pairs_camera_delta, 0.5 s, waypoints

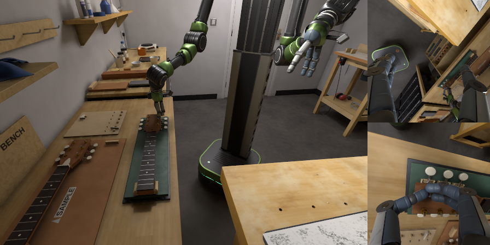R -130 -37 969, 7 90 43, 36 38 -85, 0, tips 0 -9 129, 12 3 128, -12 11 131. L 406 -181 630, -22 89 40, -78 8 -62, 126, tips 0 75 145, 12 -74 147, -12 -74 147. Base. Camera 557, -2 -83 -56

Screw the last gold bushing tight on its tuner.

R: position x=-4 y=+4 z=-5 rotation rx=+2.0 ry=+62.8 rz=+40.8 thumb thumb_x=+0 thumb_y=+6 thumb_z=-3 index index_x=+0 index_y=+0 index_z=+0 middle middle_x=+0 middle_y=-7 middle_z=-4 | L: position x=+0 y=+0 z=+0 rotation rx=+0.0 ry=+0.0 rz=+0.0 | base forward=+0 left=+0 turn_left=+0.0
